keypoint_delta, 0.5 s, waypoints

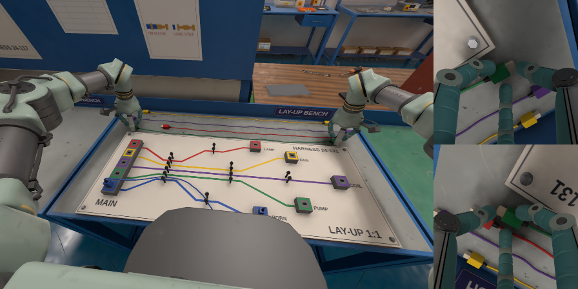R 501 493 466, 21 98 -2, -97 21 10, 28, tips 0 -22 147, 19 11 147, -20 11 146. L -378 494 552, -20 98 2, -97 -20 10, 29, tips 0 22 146, 19 -11 147, -19 -11 147. Base. Camera 1340, 0 75 66, 100 0 0

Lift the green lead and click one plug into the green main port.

R502502497497502501488500502i500500500m500500500 L498502498510503498502499499t500500500i500500499m500500500 B500500500
